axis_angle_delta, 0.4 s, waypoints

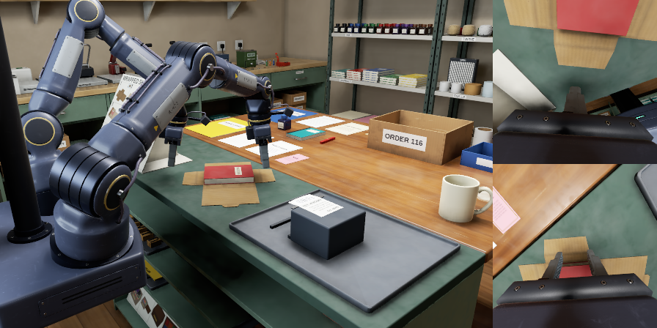R 630 -9 57, 9 -6 -99, -56 -83 0, 47. L 411 177 53, -15 10 -98, -55 -84 0, 0. Base. Camera -141 -934 481, 57 75 -34, 79 -61 -2

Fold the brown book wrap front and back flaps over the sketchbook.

right position: 3.2 -3.4 -3.2; rotation: -0.59 -0.81 -0.01 3.6; gripper: 0.0
left position: 1.7 -1.1 -2.9; rotation: 0.52 -0.85 0.08 0.1; gripper: 0.0
base: 0.0 0.0 0.0
